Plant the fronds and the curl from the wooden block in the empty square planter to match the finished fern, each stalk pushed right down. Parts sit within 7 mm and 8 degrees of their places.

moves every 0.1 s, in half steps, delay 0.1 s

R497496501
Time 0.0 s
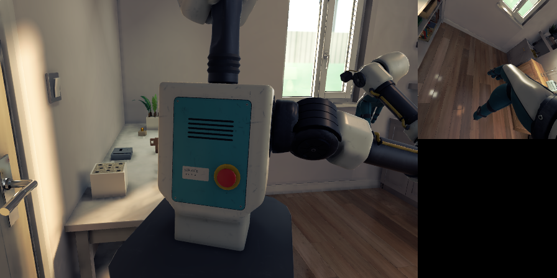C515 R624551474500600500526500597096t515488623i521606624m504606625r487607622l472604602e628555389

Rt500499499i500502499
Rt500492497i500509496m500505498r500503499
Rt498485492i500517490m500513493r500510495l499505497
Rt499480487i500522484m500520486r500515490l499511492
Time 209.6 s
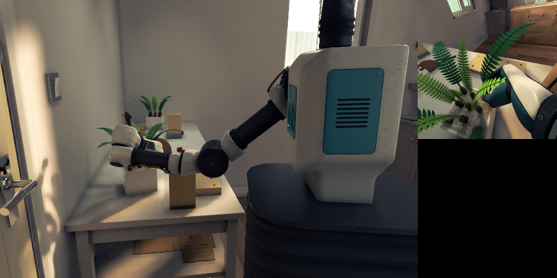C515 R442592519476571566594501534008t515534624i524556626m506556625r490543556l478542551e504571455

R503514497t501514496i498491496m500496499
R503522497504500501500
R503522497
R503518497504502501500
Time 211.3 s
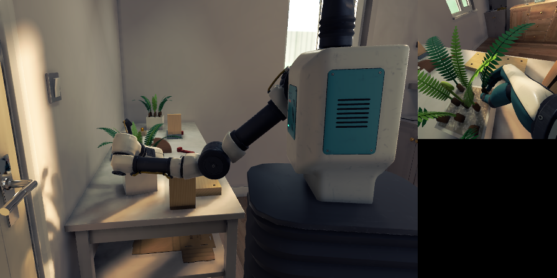C515 R442598519475569568594501533013t515531624i523559625m506558625r490543556l478542551e505572455

Rt500495500m500509500l500499503
Rt500499500m500505500r500498507l501498506
R503494497i500501500r500499504l501499503
R504490493r500500504l500500503
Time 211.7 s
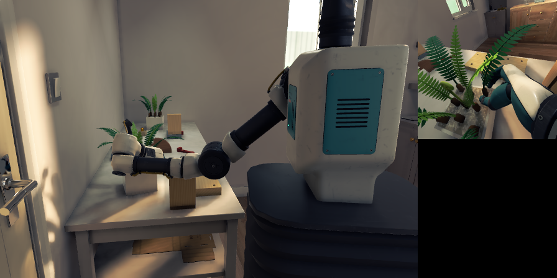C515 R442598519475569568594501533027t515525624i524567625m506567625r490541562l478540556e505572455

R507482485t500501500r500500502l500500502
R510472476r500500502l501499502
R510466468r500500502l501500501
R510462457l501500501
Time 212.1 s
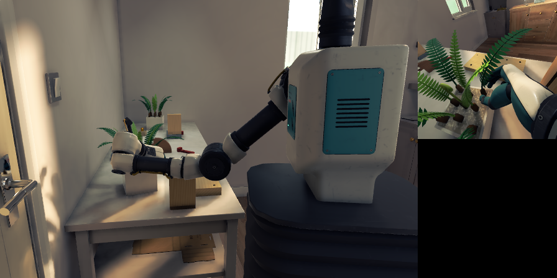C515 R444595516475569568594501533025t515527624i524567625m506567625r490541565l479539559e506573453

R502464446r500499501l500500501
R486476431
R470490421
R466502428
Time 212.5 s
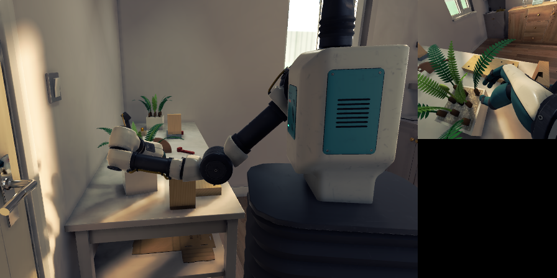C515 R443590506475569568594501533025t515527624i524567625m506567625r490540566l479539560e504572445

R469504444
R479504466
R488500479
hold
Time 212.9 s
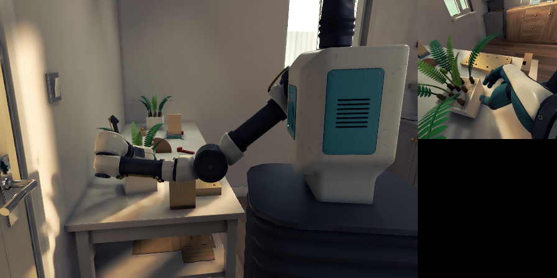C515 R437591496476569568594501533025t515527624i524567625m506567625r490540566l478539560e500568441

hold
R501498496
hold
hold
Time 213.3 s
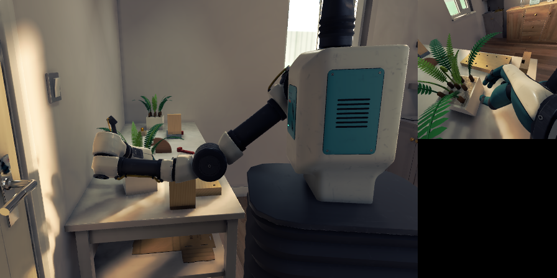C515 R437591496475569568594501533025t515527624i524567625m506567625r490540566l478539560e500568440

R500502494494494505500t500488500i500512500m500512500
R497512489487488507500t500476500i500524500m500524500
R497520482482482509500t500467500i500532500m500530501
R495524477479480512500t500473498i500527498m500527500
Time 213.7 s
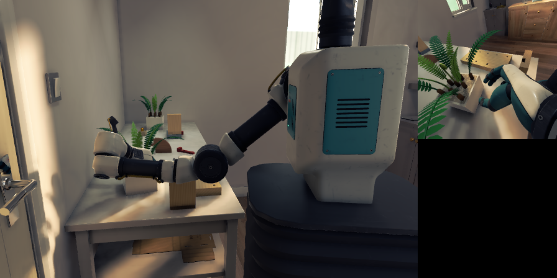C515 R436593494470572563593505538060t515510625i524585626m506584626r490540566l478539560e503571439

R494524473479478514500t500484498
R494520473478478516500
R497514478481480513500
R498510480484482512500
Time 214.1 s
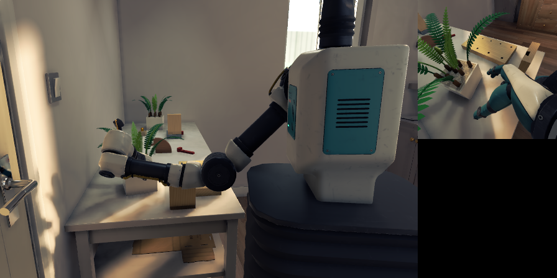C515 R434598489455576548585520548096t515488623i524605624m506606625r490540566l478539560e509576437

R499506485489486509500
R500502487494490506500
hold
hold
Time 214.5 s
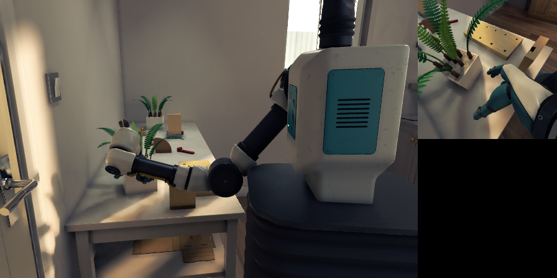C515 R433600486448576538579528554096t515488623i524606624m506606625r490540566l478539560e512578436

R501496498
hold
hold
hold
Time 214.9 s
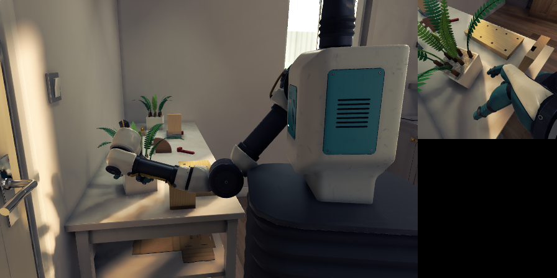C515 R433600486448576538579528554096t515488623i524606624m506606625r490540566l478539560e511578436

hold
hold
hold
hold
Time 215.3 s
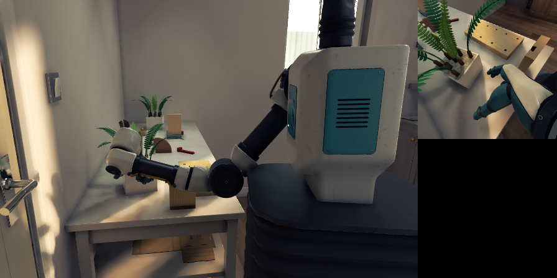C515 R433600486448576538579528554096t515488623i524606624m506606625r490540566l478539560e511578436

done
